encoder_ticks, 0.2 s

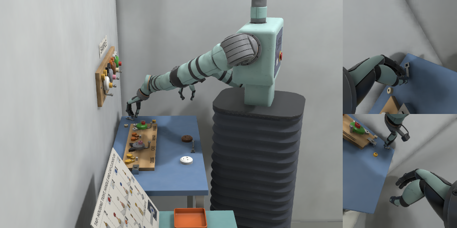R joints -4 13 -15 129 32 -102 50, 362 -198 935, 0 0 -100, 100 0 0, 31, tips 12 17 104, 20 61 105, 5 61 105. L joints 63 -4 -62 31 38 -62 84, 586 -34 874, 0 1 -100, -100 -8 0, 5, tips 12 -31 106, 19 -48 104, 6 -48 105. Torso joints 371. Base. Camera -243 1709 1639, 32 -87 -37, -94 -34 -1
2003,2193,1881,3512,2411,887,2617,31,12,17,104,20,61,105,5,61,105,2769,2005,1344,2402,2476,1344,2999,5,12,-31,106,19,-48,104,6,-48,105,371,0,0,2048

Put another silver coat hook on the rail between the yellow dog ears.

2003,2193,1881,3512,2411,887,2617,31,12,17,104,20,61,105,5,61,105,2769,2004,1344,2400,2476,1345,2999,0,11,-39,103,19,-46,103,5,-43,102,371,0,0,2048
